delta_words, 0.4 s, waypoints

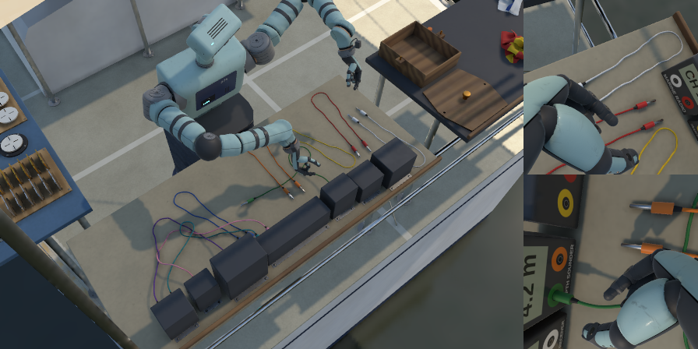R 149 1537 1006, 92 33 -19, -37 88 -29, 18, tips 13 18 105, 13 61 105, 5 37 62. L 299 1407 1299, -19 50 -85, -65 -71 -27, 18, tips 13 -18 104, 13 -61 105, 5 -36 62. Base. Camera 1628, -3 84 54, 100 3 0

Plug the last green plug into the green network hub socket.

R left 3 up 7 away 3 tipaway 0 open 1t500500500i500500500m500500500 L right 0 tipaway 0 close 1t500500500i500500500m500500500
